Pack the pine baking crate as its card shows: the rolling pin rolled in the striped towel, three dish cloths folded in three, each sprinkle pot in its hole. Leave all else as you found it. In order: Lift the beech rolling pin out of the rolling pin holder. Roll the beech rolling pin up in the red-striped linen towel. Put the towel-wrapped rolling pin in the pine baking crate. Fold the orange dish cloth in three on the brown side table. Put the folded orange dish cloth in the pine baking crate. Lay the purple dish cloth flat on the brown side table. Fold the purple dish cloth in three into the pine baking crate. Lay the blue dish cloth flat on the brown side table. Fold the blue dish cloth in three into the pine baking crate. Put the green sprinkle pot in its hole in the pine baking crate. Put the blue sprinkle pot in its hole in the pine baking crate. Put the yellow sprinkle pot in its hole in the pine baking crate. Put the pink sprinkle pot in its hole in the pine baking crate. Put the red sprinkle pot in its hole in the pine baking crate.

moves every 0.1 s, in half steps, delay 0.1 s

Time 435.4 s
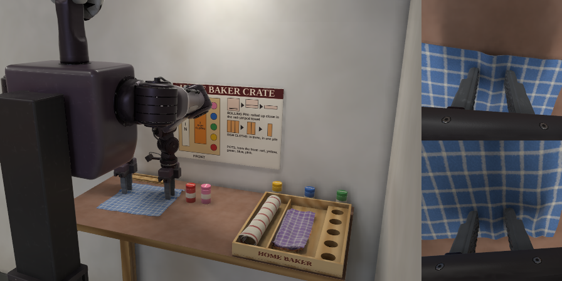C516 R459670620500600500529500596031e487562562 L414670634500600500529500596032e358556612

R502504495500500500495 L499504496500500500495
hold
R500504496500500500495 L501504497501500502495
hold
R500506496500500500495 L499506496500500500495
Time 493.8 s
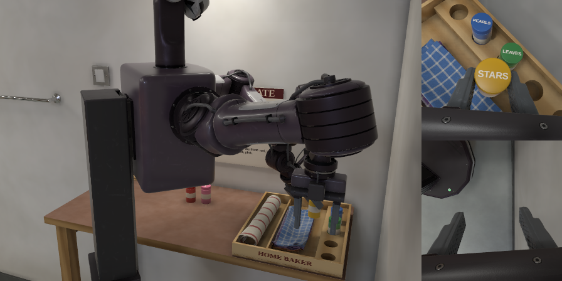C516 R557613450499600500593501464065e540533380 L583641539560576524538500407037e521554589

L523512439500516500500
L521514446499514498500
L520518453499514498500
L516524465500512500500
L510530477498510501500
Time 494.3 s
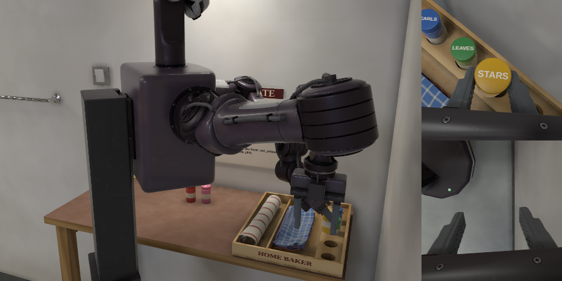C516 R557613450499600500593501464065e540533380 L590645524563576516524500403037e526558580

L506526487497508499500
L502516495499504498500
hold
hold
L496498501
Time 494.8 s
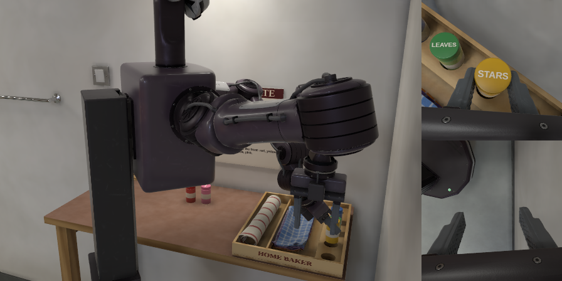C516 R557613450499600500593501464065e540532380 L592651521563576513520500402037e527560577

hold
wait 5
L497498503
L497500503
L497502503
L496506501
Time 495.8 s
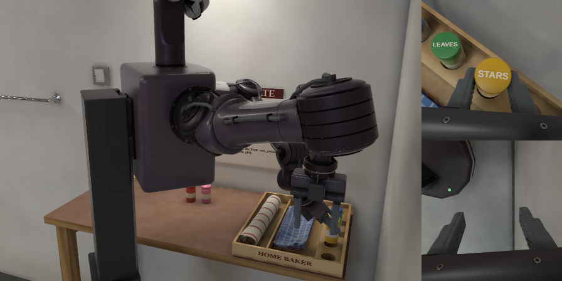C516 R557613450499600500593501464065e540533380 L592651522563576513520500402037e527560577

L498508501
L498508501
L496508501
L496510500
L496510501
